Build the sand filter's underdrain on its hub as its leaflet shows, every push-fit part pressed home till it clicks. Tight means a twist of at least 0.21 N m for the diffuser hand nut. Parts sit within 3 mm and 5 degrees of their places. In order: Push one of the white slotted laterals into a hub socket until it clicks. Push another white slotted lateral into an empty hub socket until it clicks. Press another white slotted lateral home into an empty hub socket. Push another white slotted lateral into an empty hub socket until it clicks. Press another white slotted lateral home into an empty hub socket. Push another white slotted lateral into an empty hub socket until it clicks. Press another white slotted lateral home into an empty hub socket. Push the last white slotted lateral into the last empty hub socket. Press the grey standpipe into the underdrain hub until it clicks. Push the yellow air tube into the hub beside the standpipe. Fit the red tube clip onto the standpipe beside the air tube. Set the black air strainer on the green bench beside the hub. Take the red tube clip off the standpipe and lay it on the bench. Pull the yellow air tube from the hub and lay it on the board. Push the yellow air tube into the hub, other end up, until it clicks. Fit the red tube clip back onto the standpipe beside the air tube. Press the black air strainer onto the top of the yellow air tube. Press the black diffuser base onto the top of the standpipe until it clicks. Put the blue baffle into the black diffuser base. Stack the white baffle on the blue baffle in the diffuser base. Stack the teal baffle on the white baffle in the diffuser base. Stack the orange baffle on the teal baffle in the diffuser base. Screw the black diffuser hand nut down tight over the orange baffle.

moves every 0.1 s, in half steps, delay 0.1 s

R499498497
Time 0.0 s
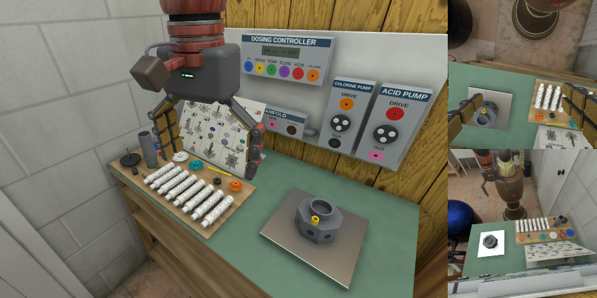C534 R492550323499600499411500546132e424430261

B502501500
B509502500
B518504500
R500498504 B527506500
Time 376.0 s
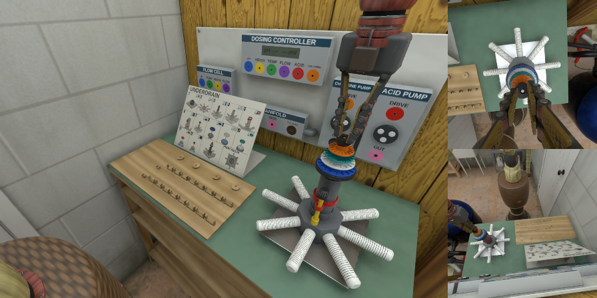C534 R563552352500600500572499431018e475450307

R495526497498502504503
R496512498
R496496498499502502500
R496484498
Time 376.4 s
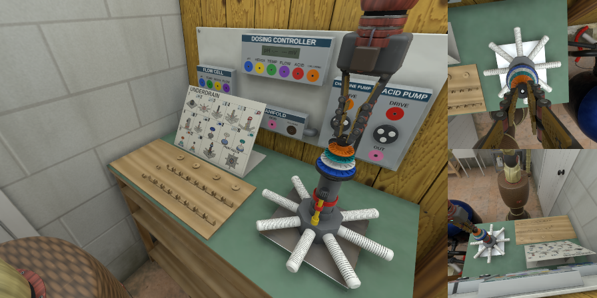C534 R563552352499600499572500430018e475450307

R496482498
R494484495
hold
hold
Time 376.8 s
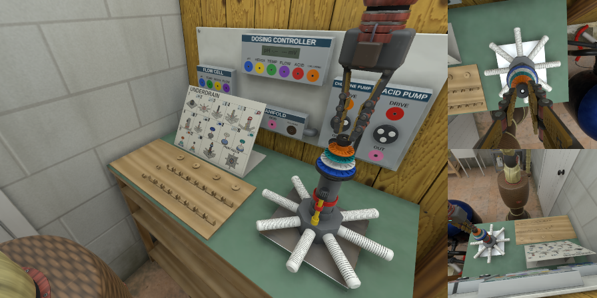C534 R563551352499600499571500430022e474449307

hold
hold
hold
hold
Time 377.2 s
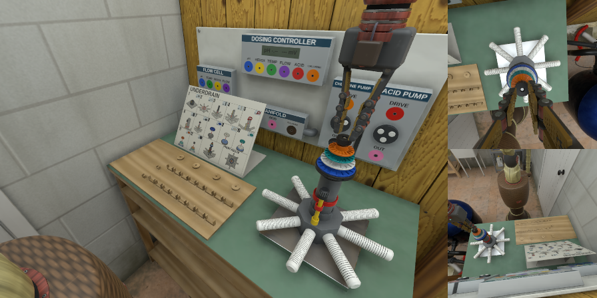C534 R563551352499600499571500430022e474449307

hold
R496476498500500500540
R493456496500500500540
R470434485500500500540
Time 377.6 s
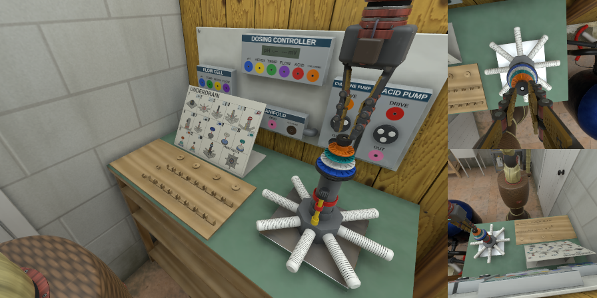C534 R563547352499600499571500430022e473448306

R437428469500500500540
R410434456500500500540
R401450451500500500540
R418472459500500500533
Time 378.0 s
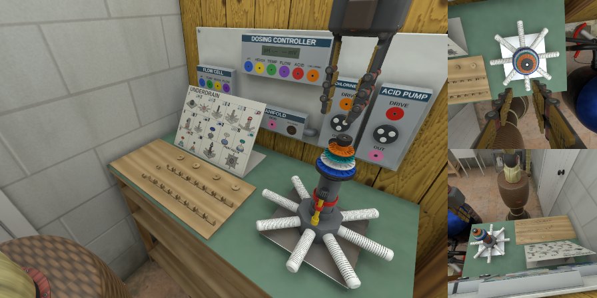C534 R548535344500600499571500430045e457437298

R443484472499500502500
R471494486
R491498496
hold
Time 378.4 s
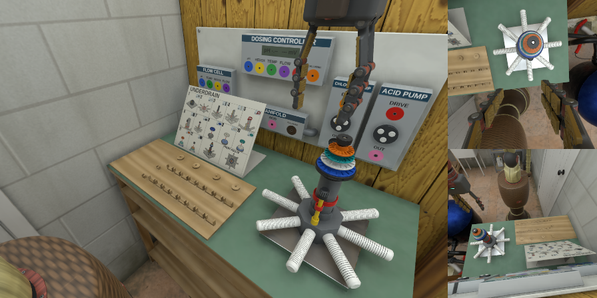C534 R541533341499600499571500430070e451434295

hold
hold
hold
hold
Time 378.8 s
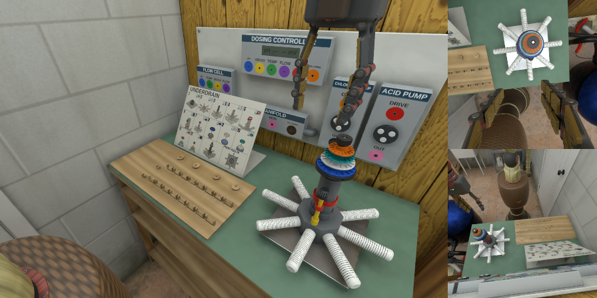C534 R541533341499600499571500430070e451434295

hold
hold
hold
hold
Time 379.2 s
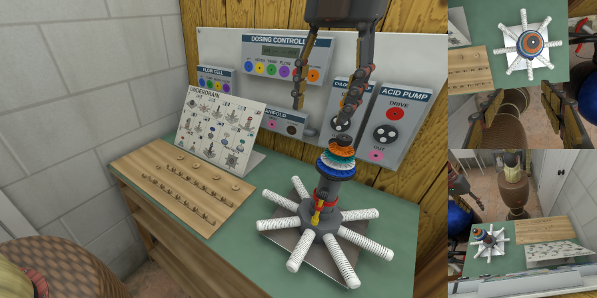C534 R541533341499600499571500430070e451434295

hold
hold
hold
hold
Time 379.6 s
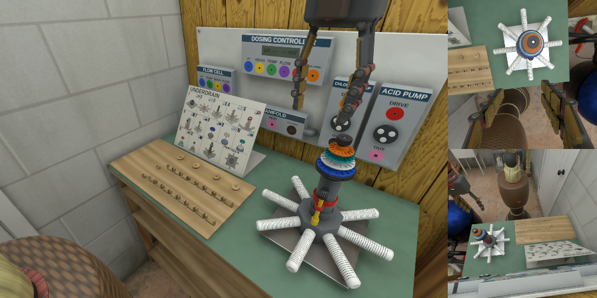C534 R541533341499600499571500430070e451434295

hold
hold
hold
hold
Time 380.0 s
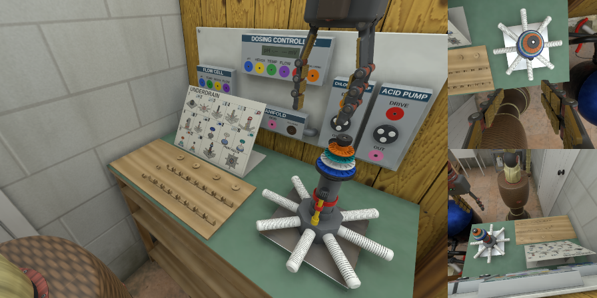C534 R541533341499600499571500430070e451434295

done
